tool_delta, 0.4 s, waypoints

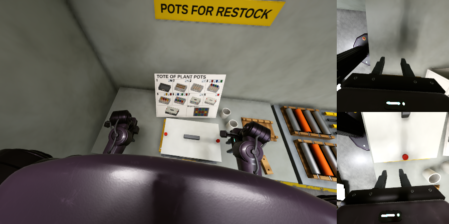R 309 611 150, -1 100 1, 13 0 99, 34. L -193 641 222, 0 100 0, 13 0 99, 45. Base. Camera 753, 0 86 51, 100 0 0

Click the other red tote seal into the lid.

R442492501500499500500 L500500500
